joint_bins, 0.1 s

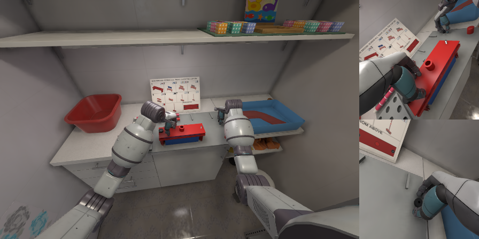R joints 35 16 7 83 6 -76 8, 781 -436 898, -1 0 -100, 95 -31 -1, 41, tips 21 27 153, 30 89 154, 6 89 155. L joints 38 13 -33 109 24 -89 12, 642 -28 992, 0 0 -100, -86 51 0, 45, tips 21 -25 153, 30 -90 155, 6 -90 154. Torso joints 565. Base. Head -8 42. Camera 115 -12 1552, 74 -10 -67, -14 -99 0

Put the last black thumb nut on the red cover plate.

128 128 128 128 128 128 128 89 128 128 128 128 128 128 128 128 128 127 128 128 127 128 129 128 95 128 128 128 128 128 128 128 128 128 128 128 128 128 128 128
